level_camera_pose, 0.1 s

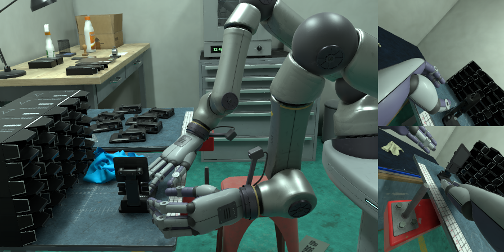R -46 462 839, -12 99 -10, -75 -16 -64, 35, tips 61 114 81, 34 159 105, 6 172 108, -22 161 106. L -63 364 631, -85 11 52, 52 -1 86, 40, tips 17 -23 137, 25 -80 138, 6 -79 138, -14 -80 134. Camera 1225, -1 32 95, 100 4 0
R489616460488599490425484436035t500500500i500500500m500500500r500500500 L484591408415511552552499586040t500500500i500500500m500500500r500500500

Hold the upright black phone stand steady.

R489619460489599491425485436034t500500501i500499502m500497503r500499501 Lr500499500
